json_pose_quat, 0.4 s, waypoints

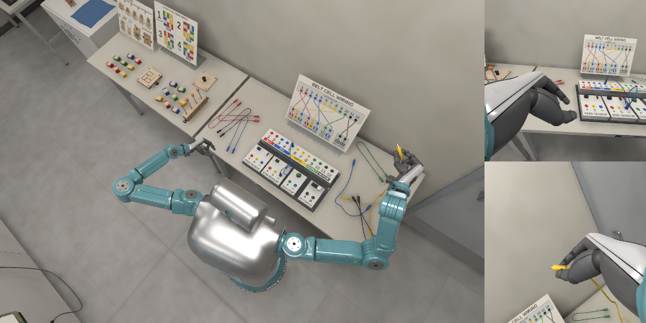R 487 -474 1429, 82 49 -30, 53 -85 6, 0, tips 14 36 125, 16 57 126, 7 45 63. L 377 323 1061, 6 -70 -71, -100 -9 0, 9, tips 15 -29 125, 15 -64 126, 6 -44 75. Base. Camera -71 -246 2387, 31 27 -91, 41 -90 -13
{"right": {"position": [0.487, -0.474, 1.429], "rotation": [0.140, -0.769, -0.240, -0.576], "gripper": 0.000, "thumb": [0.014, 0.036, 0.125], "index": [0.016, 0.057, 0.126], "middle": [0.007, 0.045, 0.063]}, "left": {"position": [0.377, 0.323, 1.061], "rotation": [0.259, 0.682, -0.623, 0.283], "gripper": 0.009, "thumb": [0.015, -0.029, 0.125], "index": [0.015, -0.064, 0.126], "middle": [0.006, -0.044, 0.075]}, "base": [0.000, 0.000, 0.000]}

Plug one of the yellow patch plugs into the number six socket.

{"right": {"position": [0.410, -0.417, 1.405], "rotation": [0.207, -0.764, -0.369, -0.487], "thumb": [0.016, 0.053, 0.119], "index": [0.019, 0.040, 0.119]}, "left": {"position": [0.377, 0.323, 1.060], "thumb": [0.015, -0.030, 0.125]}}
